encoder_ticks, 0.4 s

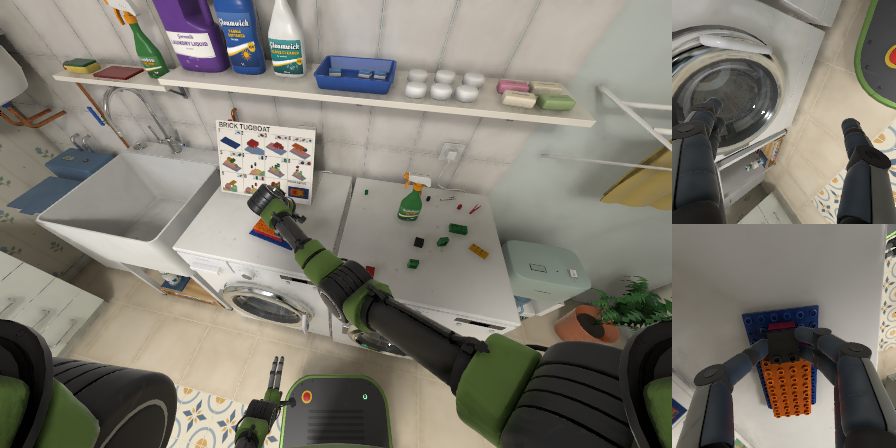R joints -41 47 51 -34 -81 -114, 625 177 893, -3 2 -100, -91 42 3, 25, tips 0 -22 144, 12 20 146, -12 20 146. L joints -7 -34 73 -2 -33 8, 202 220 512, 72 0 -69, -69 0 -72, 126, tips 0 75 145, 12 -74 147, -12 -74 147. Torso joints 596. Base. Head 0 52. Camera 106 1 1595, 62 0 -78, 0 -100 0
1583,2583,2625,1656,1122,752,25,0,-22,144,12,20,146,-12,20,146,1969,1662,2883,2030,1667,2141,126,0,75,145,12,-74,147,-12,-74,147,596,0,0,2048,2049,2634

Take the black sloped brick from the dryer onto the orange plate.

1583,2587,2589,1654,1147,769,10,0,5,132,12,-2,137,-12,-1,137,1994,1662,2885,2036,1665,2111,126,0,75,145,12,-74,147,-12,-74,147,595,0,0,2048,2049,2634
